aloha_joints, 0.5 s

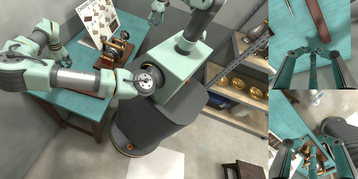R joints 110 66 -88 119 -120 131 48, 385 -337 1031, 0 0 -100, -76 65 0, 28, tips 0 -22 147, 19 11 147, -19 11 147. L joints 111 54 -118 105 -108 91 143, 479 321 903, 1 0 -100, -55 84 0, 10, tips 0 12 146, 13 -7 147, -10 -6 146. Torso joints 306. Base. Camera -83 478 1522, 27 -50 -83, -71 -68 18
[1.933, 0.946, -2.057, 1.826, -1.893, 1.592, 2.491, 0.07, 0.000, 0.012, 0.146, 0.013, -0.007, 0.147, -0.010, -0.006, 0.146, 1.924, 1.156, -1.528, 2.076, -2.102, 2.288, 0.829, 0.20, 0.000, -0.022, 0.147, 0.019, 0.011, 0.147, -0.019, 0.011, 0.147, 0.306, 0.000, 0.000, 0.000]

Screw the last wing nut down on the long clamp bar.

[1.986, 0.746, -1.963, 2.027, -1.825, 1.610, 2.618, 0.00, 0.000, 0.002, 0.141, -0.002, 0.001, 0.138, 0.004, 0.000, 0.139, 1.924, 1.157, -1.528, 2.077, -2.102, 2.287, 0.830, 0.19, 0.000, -0.021, 0.146, 0.018, 0.010, 0.146, -0.019, 0.011, 0.147, 0.306, 0.000, 0.000, 0.000]
